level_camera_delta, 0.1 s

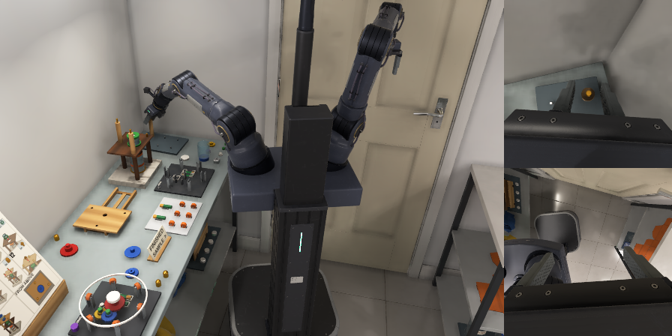R 505 656 1659, 0 100 0, 99 0 11, 110. L -492 1061 1995, -50 81 30, 52 0 85, 40. Base. Camera 1165, 1 56 83, 100 -2 0

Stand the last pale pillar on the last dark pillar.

R500500500500500500500 L500521500500500500500 B500500500
